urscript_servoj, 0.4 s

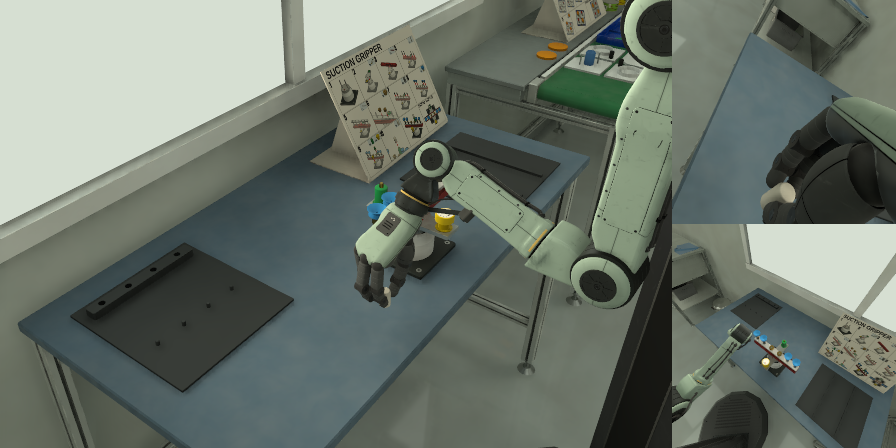R joints 44 -6 116 36 -98 -67, 411 -149 78, 0 0 -100, 85 53 0, 12, tips 20 40 148, 31 71 150, 8 72 150, -13 49 71. Torso joints 737. Base. Camera 592 812 916, -8 -82 -57, -100 10 -1
servoj([0.7695, -0.0997, 2.0304, 0.6281, -1.7138, -1.1632])
rq_move(228)
set_thumb([0.020, 0.040, 0.148])
set_index([0.031, 0.071, 0.150])
set_middle([0.008, 0.072, 0.150])
set_ring([-0.013, 0.049, 0.071])
set_torso([0.737])
set_base([0.000, 0.000, 0.0000])

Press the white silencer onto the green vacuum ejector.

servoj([0.7211, 0.0821, 1.9656, 0.5698, -1.6903, -0.9119])
rq_move(254)
set_thumb([0.022, 0.060, 0.140])
set_index([0.029, 0.061, 0.146])
set_middle([0.007, 0.062, 0.145])
set_ring([-0.013, 0.052, 0.068])
set_base([0.000, 0.000, 0.0001])
